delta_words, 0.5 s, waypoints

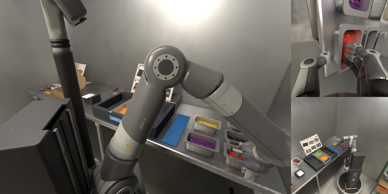R 458 504 416, 28 83 49, 41 -56 72, 29, tips 0 -27 176, 30 26 178, 0 25 178, -30 25 178. Base. Camera 572, 0 40 92, 100 -1 0

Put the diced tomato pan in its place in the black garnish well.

R right 4 down 8 away 4 tipaway 0 close 18t500513496i500492498m500492498r500491498 B500500500
